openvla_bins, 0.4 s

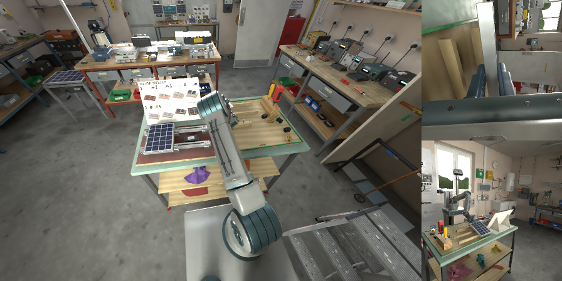R 83 -228 1020, -15 -52 84, -5 -84 -53, 17. Base. Camera 738, 0 -65 -76

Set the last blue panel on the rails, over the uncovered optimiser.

127 143 81 166 123 132 0 128 128 128
